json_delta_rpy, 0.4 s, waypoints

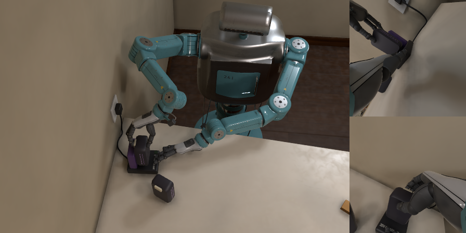R 636 -364 1106, 44 -10 -89, 2 -99 12, 40, tips 18 19 124, 21 74 126, 4 74 125. L 609 -234 930, 36 -27 -89, -33 86 -39, 31, tips 56 -104 75, 27 -145 95, 4 -153 102. Camera 1391 -99 2321, -59 -10 -80, -12 99 -3

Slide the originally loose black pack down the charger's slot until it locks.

{"right": {"position": {"x": 1.8, "y": -0.9, "z": -12.9}, "rotation": {"roll": -0.5, "pitch": 0.5, "yaw": 1.0}, "grip": 0.26, "thumb": {"thumb_x": 4.0, "thumb_y": 47.0, "thumb_z": -20.0}, "index": {"index_x": -1.7, "index_y": -33.1, "index_z": -12.0}, "middle": {"middle_x": 1.0, "middle_y": -18.0, "middle_z": -6.0}}, "left": {"position": {"x": -1.3, "y": 5.3, "z": -23.5}, "rotation": {"roll": 5.9, "pitch": 1.3, "yaw": 0.0}, "grip": 0.16, "thumb": {"thumb_x": 0.0, "thumb_y": 0.0, "thumb_z": 0.1}, "index": {"index_x": 6.9, "index_y": 31.9, "index_z": 23.9}, "middle": {"middle_x": 0.3, "middle_y": 6.3, "middle_z": 6.7}}}
